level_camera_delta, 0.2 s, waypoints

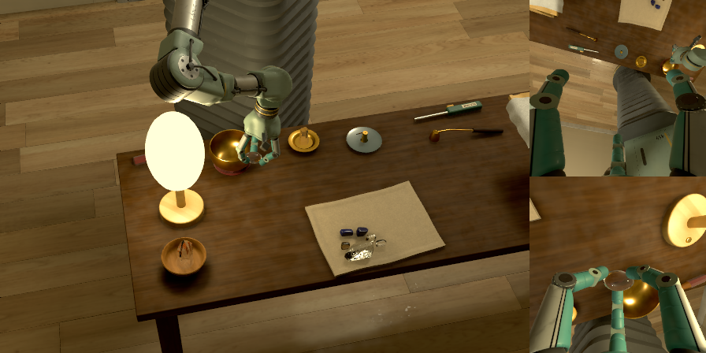R -11 1435 1299, -19 98 -10, -88 -12 46, 31, tips 0 -24 146, 19 11 145, -21 12 146. L 311 925 1493, 0 100 0, -54 0 -84, 142, tips 0 82 147, 71 -41 147, -71 -41 147. Camera 2244, 1 76 65, 100 -1 0

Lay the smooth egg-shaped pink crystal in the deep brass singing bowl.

R447500550496508505485t500507498i492498497m510494495 L500500500500500500500
